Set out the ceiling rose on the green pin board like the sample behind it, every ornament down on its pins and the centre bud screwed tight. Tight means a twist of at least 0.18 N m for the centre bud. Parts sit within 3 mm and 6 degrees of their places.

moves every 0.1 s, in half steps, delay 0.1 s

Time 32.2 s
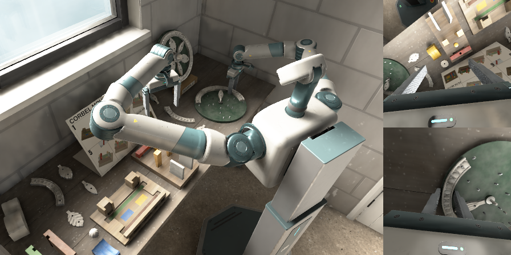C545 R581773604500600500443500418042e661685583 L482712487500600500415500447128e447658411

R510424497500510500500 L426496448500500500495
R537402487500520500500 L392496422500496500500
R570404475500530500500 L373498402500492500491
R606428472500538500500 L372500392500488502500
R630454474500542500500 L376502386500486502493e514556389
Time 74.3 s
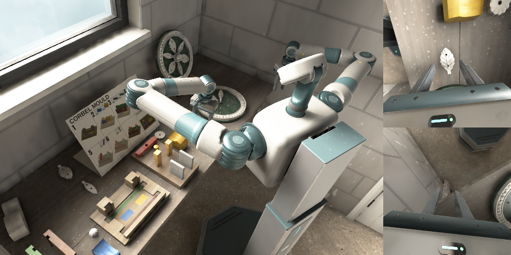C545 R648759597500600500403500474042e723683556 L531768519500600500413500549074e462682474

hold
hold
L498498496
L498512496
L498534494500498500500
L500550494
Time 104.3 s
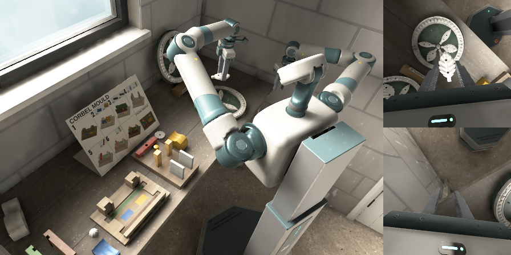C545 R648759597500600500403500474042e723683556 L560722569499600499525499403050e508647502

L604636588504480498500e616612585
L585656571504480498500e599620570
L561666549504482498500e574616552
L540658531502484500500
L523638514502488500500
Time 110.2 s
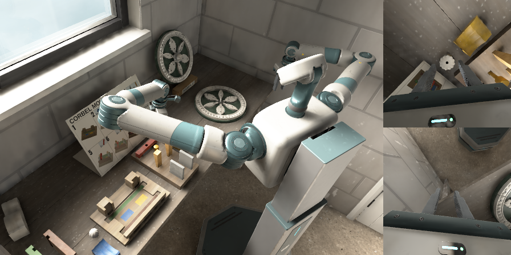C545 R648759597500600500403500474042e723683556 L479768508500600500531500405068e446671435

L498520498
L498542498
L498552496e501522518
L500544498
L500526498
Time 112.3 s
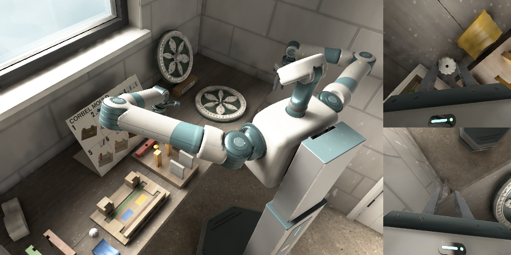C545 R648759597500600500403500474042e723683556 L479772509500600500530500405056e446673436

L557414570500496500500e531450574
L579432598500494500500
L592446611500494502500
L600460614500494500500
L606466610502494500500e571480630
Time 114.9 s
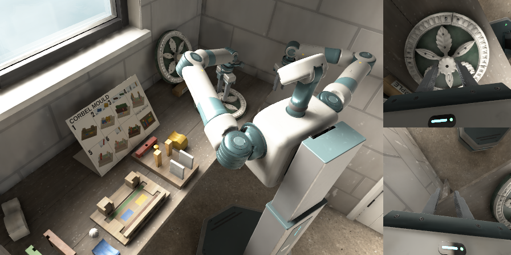C545 R648759597500600500403500474042e723683556 L562762576500600500543500410056e511671511

L498514498
L500516498
L500512498
hold
hold
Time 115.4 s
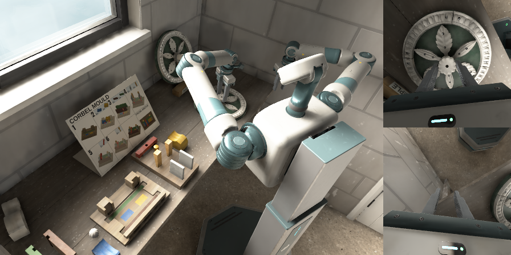C545 R648759597500600500403500474042e723683556 L562765577500600500543500410056e511673512

hold
L500510496
L500522496
L498530498
L498528498
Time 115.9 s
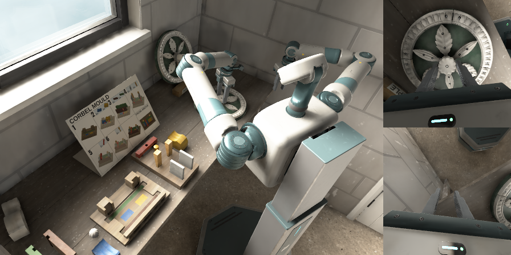C545 R648759597500600500403500474042e723683556 L562768577500600500543500410056e511675512

L498518498
hold
hold
L500500496500502500511
hold
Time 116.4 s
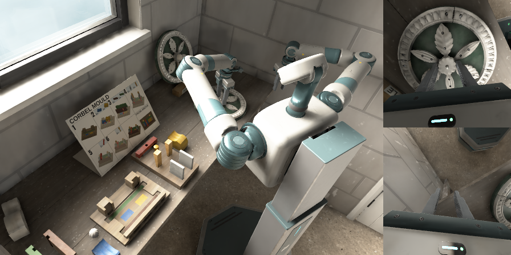C545 R648759597500600500403500474042e723683556 L562770577500600500543500410068e511677512

hold
hold
L498492496
L489462485500498500500e492472493
L474430470500496500500
L446414440500494500500
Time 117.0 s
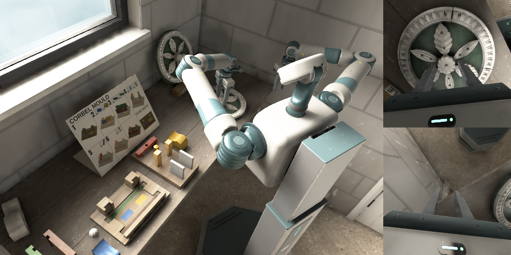C545 R648759597500600500403500474042e723683556 L561766575500600500543500410067e509673511

L420418412500492500500
L404430393500490500500e390432422
L396438384500488500497e388434409
L397444380498488500500
L397446378498488500500
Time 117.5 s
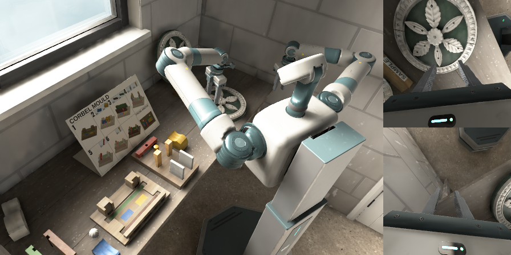C545 R648759597500600500403500474042e723683556 L542751555500600501550501413064e487657494

L399448378496488500500
L399448376498488500500
L399450374498488500500e413466373
L401450370498488500500e420468366
L406452369496488500500e426474360
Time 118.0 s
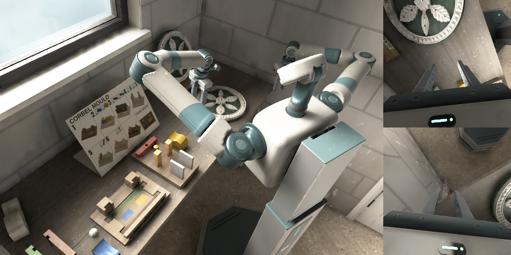C545 R648759597500600500403500474042e723683556 L519739526500600501558501418064e466649467

L412456365496488500500e431486354
L416462361498490500500e437496347
L416468357498490500500e444506339
L419476354498488500500
L419482352498488500500
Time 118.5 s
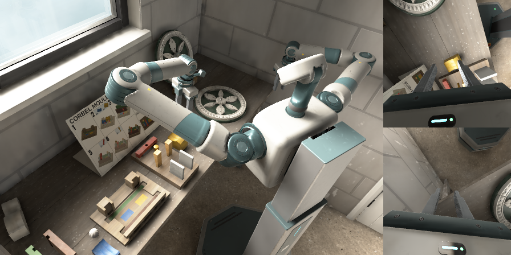C545 R648759597500600500403500474042e723683556 L503732501500600501563501423064e453648433

L419490354498488500500
L415494355498488502497
L413498355496488502500
L412502357496488502500e499586319
L412506357498490500500e515602323
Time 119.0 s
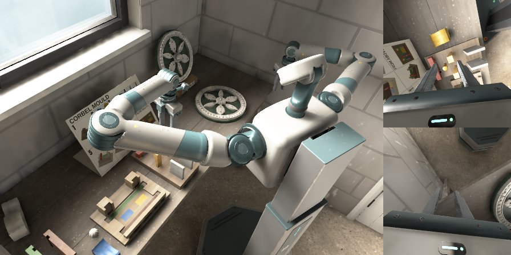C545 R648759597500600500403500474042e723683556 L484731468500600501570501429061e448662394

L410508359498490500500
L410512359498490500500
L410514359496488502500
L410518359496488502500
L410522359496488502500
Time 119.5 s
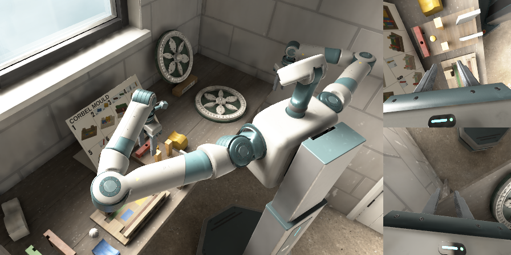C545 R648759597500600500403500474042e723683556 L467733442501600501575500434061e457690360

L410526359498488502500e578594398
L410528359498488502500e584560400
L410532359496488502500e586522402
L410534359496488502497e588490402
L412540361496488502500e583464414
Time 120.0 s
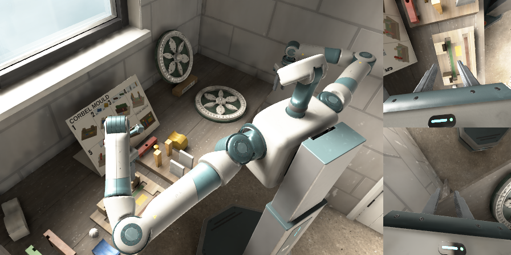C545 R648759596500600500403500474042e723683557 L446741411502600501581499441058e474703338

L412544361498488502500e580444422
L414552365498488504500e573444433
L416562369498488504500e556462454
L423576380498488504500e543484467
L432590395498490504500e530504480
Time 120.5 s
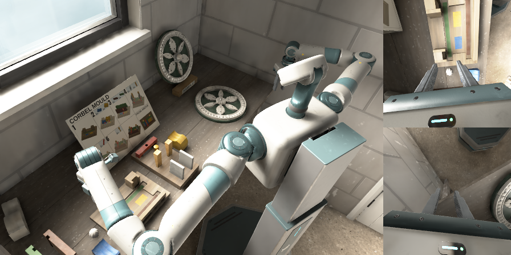C545 R648759597500600500403500474042e723683557 L431752387501600501585499448058e488695325

L452594422498492504500
L468586449500494504500
L486560473
L495530488
hold
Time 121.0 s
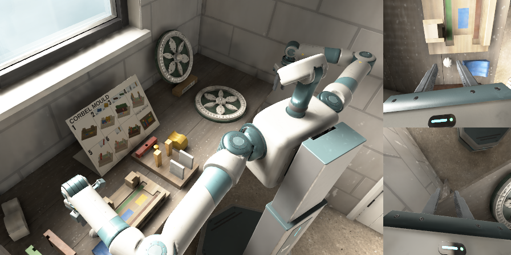C545 R648759596500600500403500474042e723683557 L424767376500600501587500451058e491696324

hold
L500500498
hold
L502510498
L506530496
L506544496
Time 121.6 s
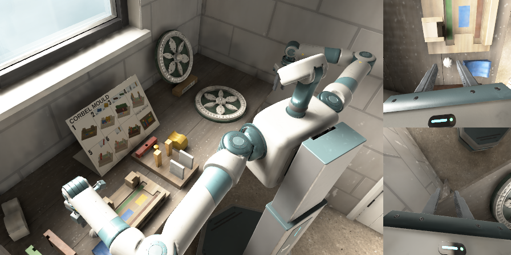C545 R648759597500600500403500474042e723683557 L424769376500600500587500451058e491696323

L506548496e496510504
L504534498500500500500e496510504
L502518500
hold
hold
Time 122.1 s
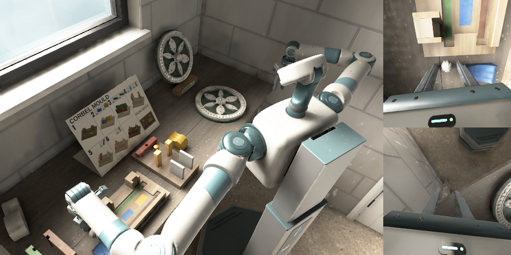C545 R648759597500600500403500474042e723683557 L425776376500600500587500451058e491697324

hold
L502498498500500500460
L502498498500500500460
L502498498500500500460
L500498498500500500468
hold
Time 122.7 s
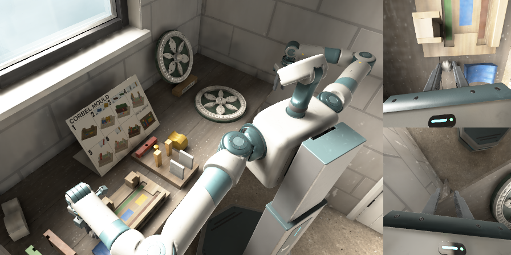C545 R648759597500600500403500474042e723683557 L425776376500600500587500451032e491697324

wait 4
L502498500
L502498502
hold
hold
hold
L502460500
